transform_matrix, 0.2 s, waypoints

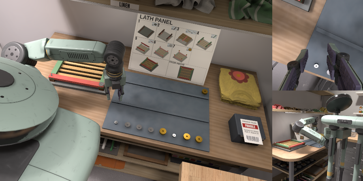R 516 -105 909, 1 0 -100, 48 -88 0, 38. Base. Camera -45 -306 1682, 62 12 -77, 28 -96 8
matrix: 0.875 0.484 0.007 0.516 0.484 -0.875 0.004 -0.105 0.008 0.000 -1.000 0.909; gripper: 0.038
base: 0.000 0.000 0.000

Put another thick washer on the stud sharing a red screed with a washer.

matrix: 0.875 0.485 0.002 0.459 0.485 -0.875 -0.002 -0.172 0.001 0.003 -1.000 0.904
